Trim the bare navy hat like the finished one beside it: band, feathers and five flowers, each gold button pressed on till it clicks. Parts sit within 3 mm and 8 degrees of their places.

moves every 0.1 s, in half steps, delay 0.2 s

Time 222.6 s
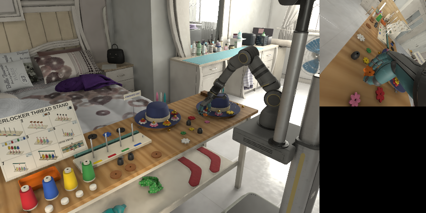C524 R574674612500600500407500463030t513518604i521560605m505561605e617571573

R631480585500510500500m500495499
R633482586500510500500
R631482585500510500500
R632482583498510499500
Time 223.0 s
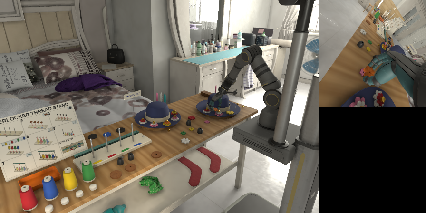C524 R594671625499600501405500468031t513517604i520560605m505561605e623572578

R626488582498508499500
R617496575501508498500
R591512559501506498500
R565522540
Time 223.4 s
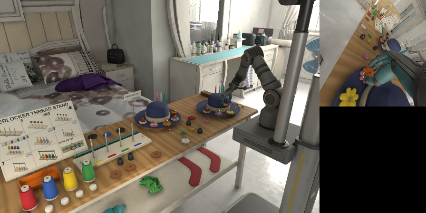C524 R613669638500600500404499472031t513517604i520560605m505561605e628576586

R535522523
R517514511500502500500
hold
hold
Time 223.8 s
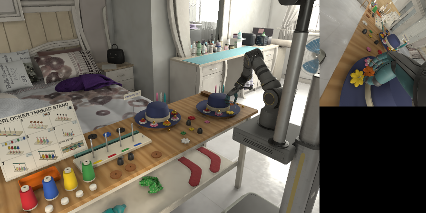C524 R622672643500600500403500474031t513517604i520560605m505561605e630580591

R500500500
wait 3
R498500499
hold
hold
R496512501
R496524501
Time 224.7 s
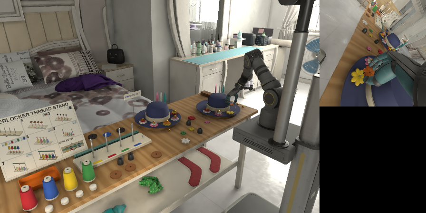C524 R622672643500600500403500475031t513517604i520560605m505561605e630580591

R496538501
R498542501
R498538501
R500530500
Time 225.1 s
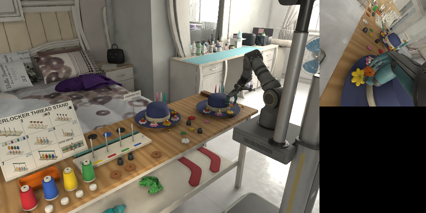C524 R621675643500600500403500475031t513517604i520560605m505561605e630582593

R500520500
R500510500
hold
hold
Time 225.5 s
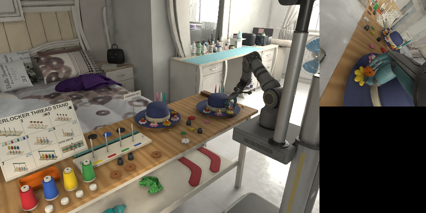C524 R621680643500600500403500475031t513517604i520560605m505561605e630584594

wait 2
R502500501
R502504501
R502508501
R500512500
R500514500
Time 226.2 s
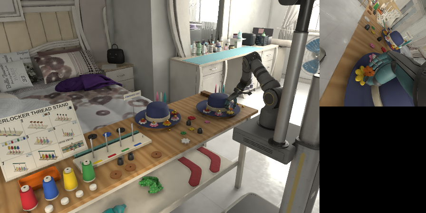C524 R621681643500600500403500475031t513517604i520560605m505561605e630585595

R500514500
R500514500
R500514500
R500516500
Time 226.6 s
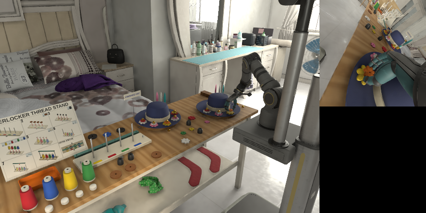C524 R621683643500600500403500474031t513517604i520560605m505561605e630586595

R499512502
R499508502
hold
hold
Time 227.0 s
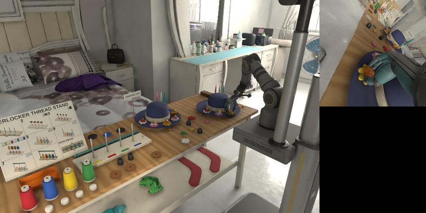C524 R621685643500600500403500474031t513517604i520560605m505561605e630587596

hold
Rt501507499i500497499m500496499
Rt500502500i500499500m500499500
R500498500t500499500i500501500m500501500
Rt500499500i500501500
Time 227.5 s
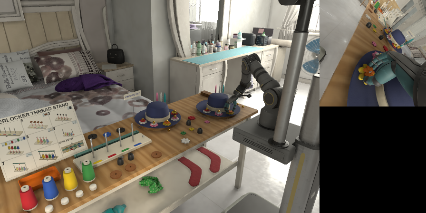C524 R621685643500600500403500475031t513517604i521560605m505561605e630587596

Rt500498500i500502500m500502500
Rt500498500i500503500m500503500
Rt500496500i500504500m500504500
Rt500498500i500504500
hold
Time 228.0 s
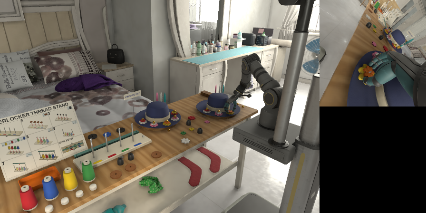C524 R621685643500600500403500475037t513514604i521563605m505564605e630587596

Rm500501500
hold
R500498500i499500500
hold
R500496500
R500494500
R500492500
R500488500
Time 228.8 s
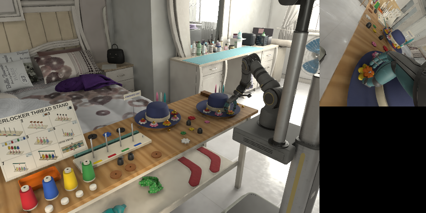C524 R621685643500600500403500475041t513512604i520566605m505567605e630587596

R500478500
R500466500
R500460500
R500458500
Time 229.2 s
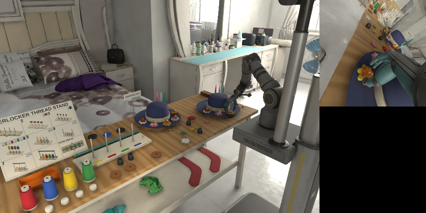C524 R621683643500600500403500475041t513512604i520566605m505567605e630585595

R500470500
hold
hold
hold
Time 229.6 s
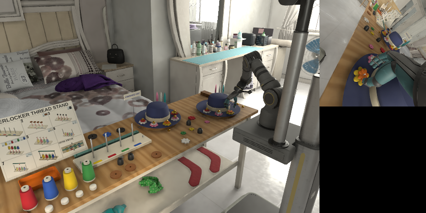C524 R621677643500600500403500475041t513512604i520566605m505567605e630582593

hold
Rt500499500i500501500m500499500
Rt500494501i499507501m499491496
Rt499487501i496515501m499478483
Rt500481499i495519499m499473467
Rt500483498i494515497m500481464
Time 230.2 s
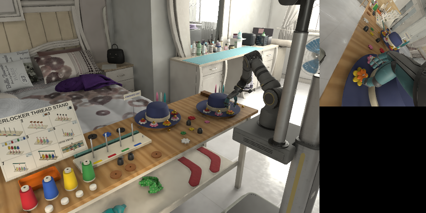C524 R621677643500600500403500475046t513506605i519574607m505556600e630582593

Ri498508498m500491476
Ri498503499m501498489
Rm501499495
hold
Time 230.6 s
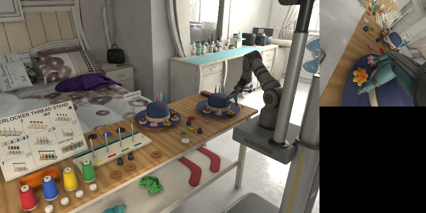C524 R621677643500600500403500475059t513490603i514588604m504537566e630582593

R491494495t500509501i499495501m500500499
R474484488t500511501i500490501
R447480476t500513501i500489501
R416480460t500512500i500487500
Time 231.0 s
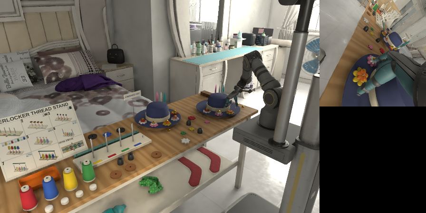C524 R621676643500600500403500475054t513494604i513586605m505536562e629582592

R392486449t500512500i500488500
R376492440t500512500i500488500
R369496436t500508500i500491500
R366500433t500504500i500496500m500500499
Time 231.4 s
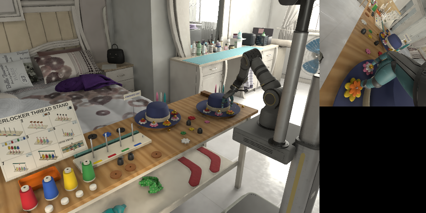C524 R608674637500600500403500475031t513509605i513570605m505536563e625577586

R364500432t500498500m501500500
R364500432t500503500i500496500m500501500
R364500432m500500501
R365498435t500505500
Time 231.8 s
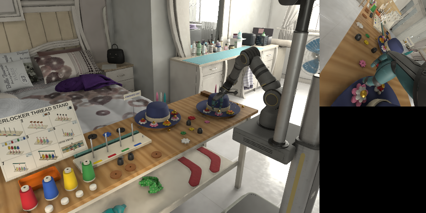C524 R588674627500600500403500475024t513513605i513564605m506536562e619574578

R365498435t500505499i500495499m500500499
R365498435t500502500i500499500m500500499
R363500434
R363500434
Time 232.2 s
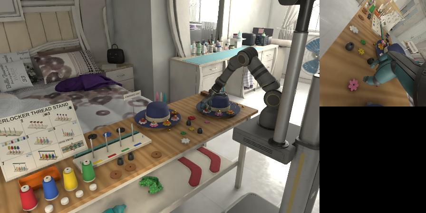C524 R567674616500600500403500474016t513519604i513559605m505537562e613574573

R365500435i500501500m500500501
R365498435
R366498433
R363498434
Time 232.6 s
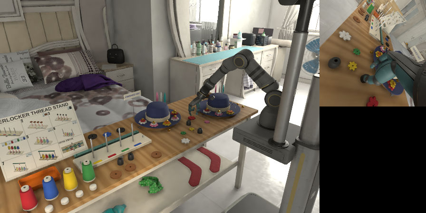C524 R543674605501600500403500474017t513518605i513560605m505537562e606577568

R367500435
R374500439
R393500447
R415498458501502502500
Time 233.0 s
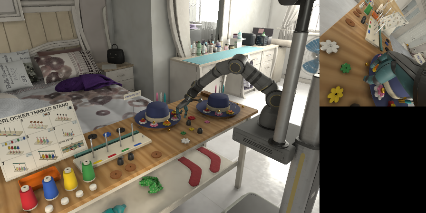C524 R522674595501600500403501475017t513518605i513560605m505537563e597584563

R444498471
R469498485
R487498494
R496498499500500500500
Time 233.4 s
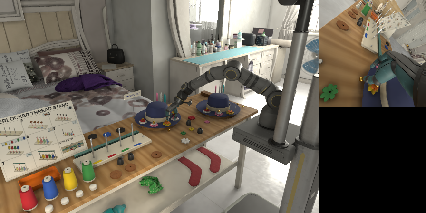C524 R511674589500600500403500475017t513518605i513560605m505537563e593590560

hold
hold
hold
R502502501506500502500
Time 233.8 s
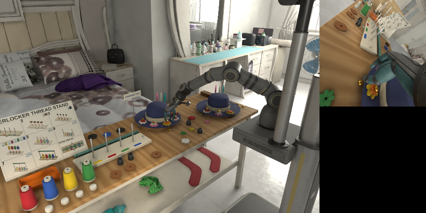C524 R510674589500600500403500475017t513518605i513560605m505537563e592590559

R502508501515500505500
R502514499527500508500
R503518497537500509500
R506520495543500511500
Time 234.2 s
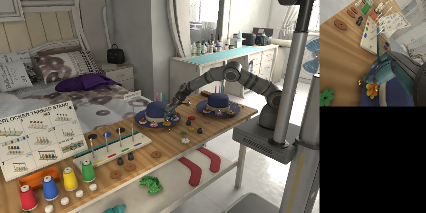C524 R510675589498600509403500475017t513518605i513560605m505537563e593589558

R506520495547500512500e514474494
R505520497543500511500e517478513
R507522498537500509500e525488556
R507520496530500505500e535500592
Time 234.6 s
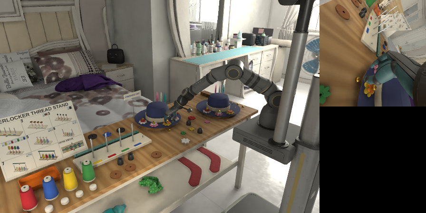C524 R510678589491595531403499475017t513518605i513560605m505537563e595585556

R507516498528500504500e541514613
R504510499530500505500e535524600
R497508497530500511500e521532571
R495518496524500509500e507536546
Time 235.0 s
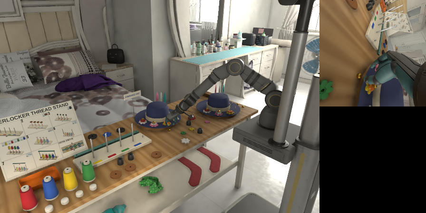C524 R512682589490589544403502476017t513518605i513560605m505537563e600586571

R497530497e498536529
R498526499505498504500e495526517
hold
hold
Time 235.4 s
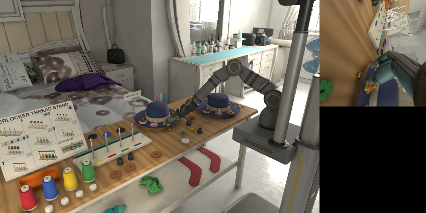C524 R511685589487584553403500476017t513518605i513560605m505537563e600591577

hold
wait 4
R503498503
hold
hold
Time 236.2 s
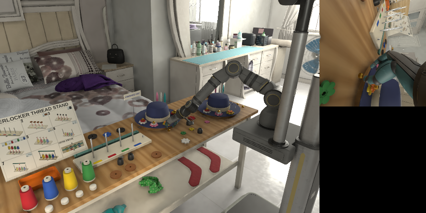C524 R511686589486584553403500475017t513518605i513560605m505537563e600592577

hold
R501502502
R500512508
R495524517
R493536525
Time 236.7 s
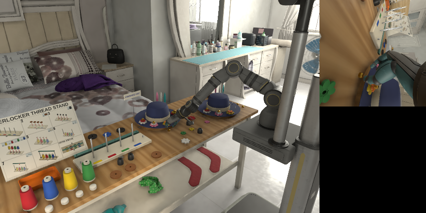C524 R511686589486584553403500475017t513518605i513560605m505537563e600592577

R491544529
R494542527
R495536524
R497524516
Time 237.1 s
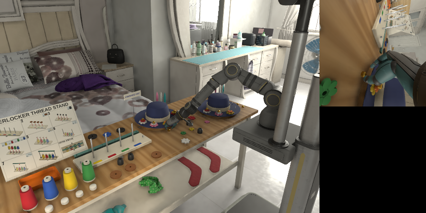C524 R510691592486584553403500475017t513518605i513560605m505537563e599598580

R499512510
hold
hold
hold
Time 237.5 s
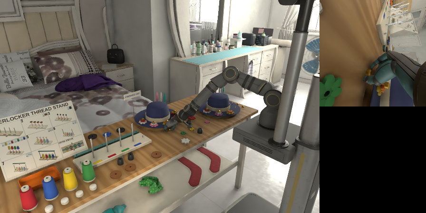C524 R509695595486584553403500475017t512518605i513560605m505537563e598601581

Rt501504500i500498500
Rt501506500i500496500
hold
Rt501506500i500495500
Rt501505500i500495500
Rt501506500i500495500
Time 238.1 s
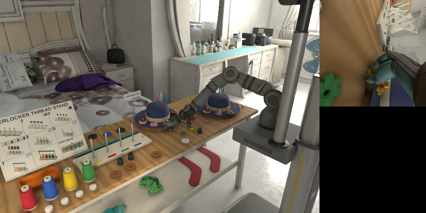C524 R509695595486584553403500475012t512522605i513558605m505537563e598601581

Rt501506500i501494500
Rt501506500i501494500
R501502498t501502499i501497499
R500502492t501506498i501494498m500500499
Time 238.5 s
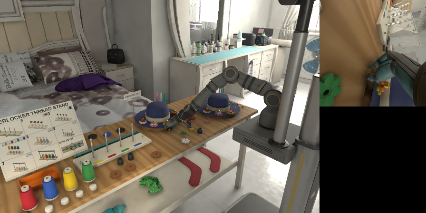C524 R509695595486584553403500475006t512527605i513554606m505537563e598601581

R501502484t501508497i501492497m500500497
R501500477
R501500477m500500497
R499500483m500500497
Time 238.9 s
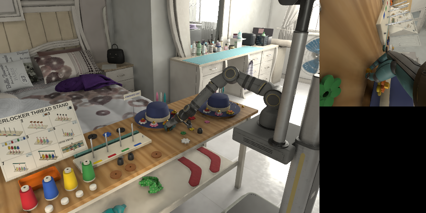C524 R509695594486584553403500475004t512528605i513553605m505537561e598601580

hold
hold
Rm500500497
hold
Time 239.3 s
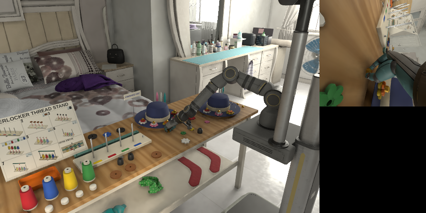C524 R509695591486584553403500475004t512528605i513553605m505537558e597601579

R502500501
Rt501506499i501495499
Rt500502500i500498500
Rt500499500i500501500m500500501
Rt500499500
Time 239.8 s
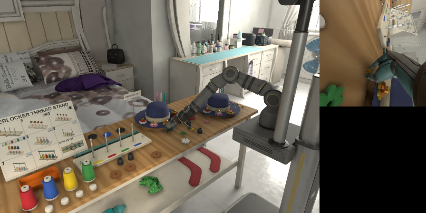C524 R509695591486584553403500475005t512527605i513553605m506537555e597601580

Rt500498500i500502500
Rt500498500i500503500
Rt501493499i500507500m500500501
Rt501492499i500509500m500499503
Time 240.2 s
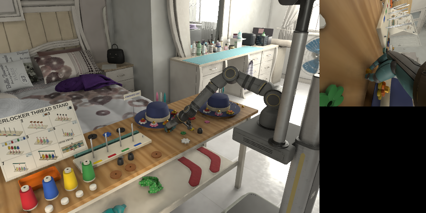C524 R509695591486584553403500475008t511525605i513554605m506537556e597601580

Rt501494500i500509500
Rt500498500i500507500m500500504
Ri500505500m500500503
Rt501500500i500501500m500501503
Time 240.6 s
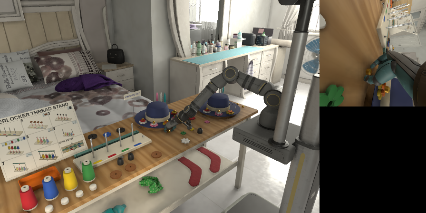C524 R509695591486584553403500475018t512518604i513563605m506536559e597601580

Rt501503500i500498500
Rt501505500i501495500m500500499
Rm500500497
hold
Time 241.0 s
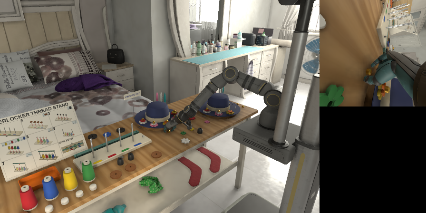C524 R509695591486584553403500475017t512520604i513563605m506537562e597601579

Ri500497500m500500497
hold
R501500502492502498500t501500500
R501500502485502495500t500499500
R501500504475500493500m500500501
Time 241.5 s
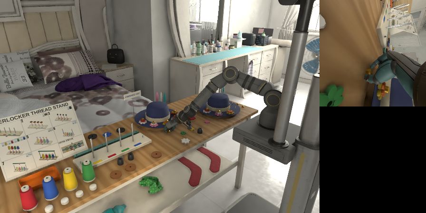C524 R509695591487584552403500475013t512523604i513559605m506537558e597601579

R503502505466500490500t500498500
R502502507459500490500i501500500e462480424
R497498510455500491500t501498500i501500500m500500501e453490405
R495496509455500491500m500500502
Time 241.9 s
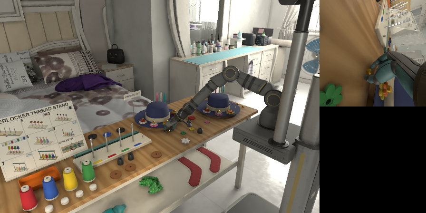C524 R509695591491592539403501475014t512522604i512561605m506537559e596598575

R494496507457500489500
R496498505464500489500t501499500
R499498504471500491500t501502500i500498500
R501498504479500494500t501503500i500497500m500500499
